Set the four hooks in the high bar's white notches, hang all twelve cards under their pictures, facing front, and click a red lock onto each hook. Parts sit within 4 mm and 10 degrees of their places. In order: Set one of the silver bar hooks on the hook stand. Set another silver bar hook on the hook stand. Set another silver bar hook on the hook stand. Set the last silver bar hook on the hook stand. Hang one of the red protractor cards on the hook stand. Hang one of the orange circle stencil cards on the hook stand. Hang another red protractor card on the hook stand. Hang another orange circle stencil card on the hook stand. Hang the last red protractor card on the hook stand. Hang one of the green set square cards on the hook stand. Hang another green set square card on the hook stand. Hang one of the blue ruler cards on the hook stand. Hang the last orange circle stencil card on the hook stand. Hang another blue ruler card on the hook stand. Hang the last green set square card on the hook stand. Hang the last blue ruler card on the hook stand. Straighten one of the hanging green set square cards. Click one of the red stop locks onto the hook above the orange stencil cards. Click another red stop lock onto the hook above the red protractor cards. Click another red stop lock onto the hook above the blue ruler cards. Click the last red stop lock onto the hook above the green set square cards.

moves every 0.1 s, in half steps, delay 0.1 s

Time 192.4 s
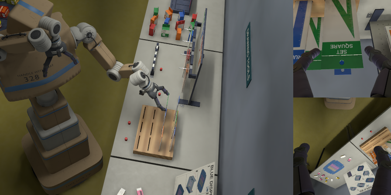C555 R421798498505600492584500555126t500426646i500574647e361760490 L551884517570571489516500599089t500553646i500447646e479878562

Lt500498500i500506500
Li500506500
Lt500498500i500501500
Lt500499500i500505500
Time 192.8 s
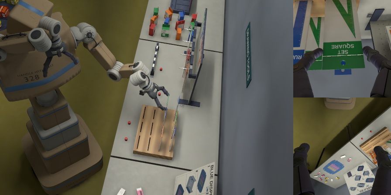C555 R421798498505600492584500555126t500426646i500574647e361760490 L551884517570571489516500599080t500550646i500454646e479877562

Lt500494500i500510500
Lt500491500i500517499
Lt500490500i500515499
Lt500487500i500517499
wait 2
L496488501
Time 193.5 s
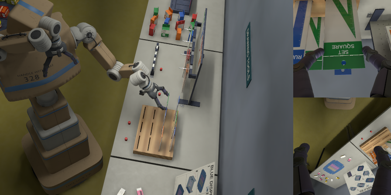C555 R421798498505600492584500555126t500426646i500574647e361760490 L551884517570571489516500599076t500549646i500456647e479877562

L496478501
L496462501
L496450501
L498440504
